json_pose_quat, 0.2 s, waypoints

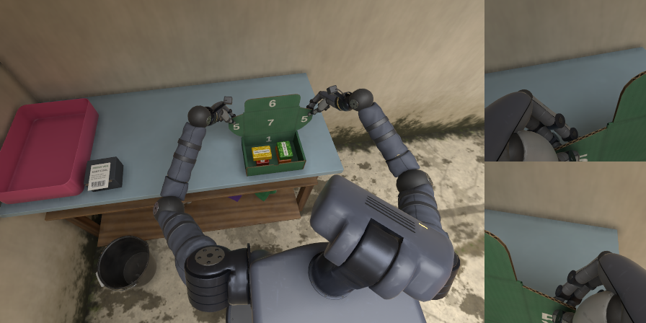R 685 -134 184, -2 54 -84, 100 -1 -3, 0, tips 15 40 124, 24 53 125, 6 53 125, -10 40 64, -21 39 58. L 663 175 183, 6 -53 -84, -99 -16 3, 0, tips 15 -38 124, 27 -49 125, 1 -51 125, -10 -40 61, -21 -40 55. Base. Camera -15 152 972, 52 -1 -85, -5 -100 -2
{"right": {"position": [0.685, -0.134, 0.184], "rotation": [0.206, -0.685, -0.672, -0.190], "gripper": 0.000, "thumb": [0.015, 0.040, 0.124], "index": [0.024, 0.053, 0.125], "middle": [0.006, 0.053, 0.125], "ring": [-0.010, 0.040, 0.064], "little": [-0.021, 0.039, 0.058]}, "left": {"position": [0.663, 0.175, 0.183], "rotation": [0.192, 0.735, -0.618, 0.204], "gripper": 0.000, "thumb": [0.015, -0.038, 0.124], "index": [0.027, -0.049, 0.125], "middle": [0.001, -0.051, 0.125], "ring": [-0.010, -0.040, 0.061], "little": [-0.021, -0.040, 0.055]}, "base": [0.000, 0.000, 0.000]}

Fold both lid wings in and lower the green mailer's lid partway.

{"right": {"position": [0.681, -0.135, 0.185], "rotation": [0.205, -0.740, -0.609, -0.199], "thumb": [0.019, 0.068, 0.111], "index": [0.021, 0.042, 0.120], "middle": [0.005, 0.040, 0.118], "ring": [-0.010, 0.040, 0.062], "little": [-0.020, 0.039, 0.056]}, "left": {"position": [0.659, 0.175, 0.184], "rotation": [0.192, 0.786, -0.548, 0.211], "thumb": [0.019, -0.066, 0.111], "index": [0.020, -0.036, 0.119], "middle": [0.005, -0.038, 0.118], "ring": [-0.010, -0.040, 0.058], "little": [-0.021, -0.040, 0.053]}}
